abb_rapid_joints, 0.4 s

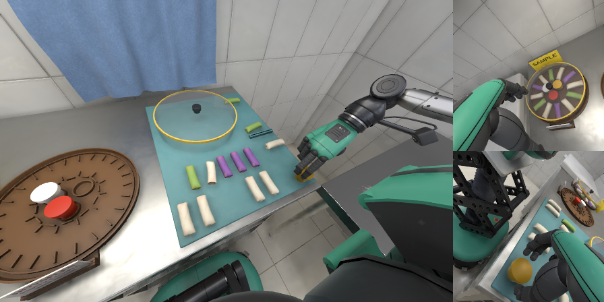R joints 82 120 -77 126 133 -80 -95, 268 -374 59, -1 0 -100, -9 100 0, 48, tips 15 15 124, 24 79 126, 6 78 125, -10 41 66, -22 40 59. L joints 120 109 -57 119 91 -102 27, 337 480 299, 0 0 -100, -94 -33 0, 96, tips 15 12 123, 21 -106 124, 4 -106 125, -13 -107 122, -28 -104 102. Torso joints 155. Base. Head -26 38. Camera 180 -38 387, 53 -34 -77, -43 -90 11
T_ROB_R: MoveAbsJ [82.3,119.7,-76.7,126.3,133.0,-80.5,-95.0], vmax, fine, tool0;
T_ROB_R: g_MoveTo 48.3;
T_ROB_R: Set_thumb [14.6,15.1,124.2];
T_ROB_R: Set_index [24.1,78.7,125.5];
T_ROB_R: Set_middle [6.2,78.1,125.2];
T_ROB_R: Set_ring [-9.9,40.5,65.5];
T_ROB_R: Set_little [-22.0,39.9,58.7];
T_ROB_L: MoveAbsJ [120.4,108.6,-57.2,119.3,90.9,-102.2,27.1], vmax, fine, tool0;
T_ROB_L: g_MoveTo 96.0;
T_ROB_L: Set_thumb [15.1,12.0,123.1];
T_ROB_L: Set_index [21.1,-105.7,124.2];
T_ROB_L: Set_middle [4.0,-106.2,125.3];
T_ROB_L: Set_ring [-12.5,-106.9,121.5];
T_ROB_L: Set_little [-28.1,-104.4,102.2];
Set_torso [154.8];
Set_base [0.0,0.0,0.0];
Set_head [-26.0,38.5];

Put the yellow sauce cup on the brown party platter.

T_ROB_R: MoveAbsJ [82.4,119.8,-76.4,126.1,133.2,-80.9,-94.8], vmax, fine, tool0;
T_ROB_R: g_MoveTo 44.6;
T_ROB_R: Set_thumb [14.6,18.6,124.2];
T_ROB_R: Set_index [24.1,75.2,125.5];
T_ROB_R: Set_middle [6.2,75.1,125.1];
T_ROB_R: Set_ring [-9.9,40.6,65.7];
T_ROB_R: Set_little [-21.0,38.9,59.7];
Set_base [0.2,0.0,0.0];
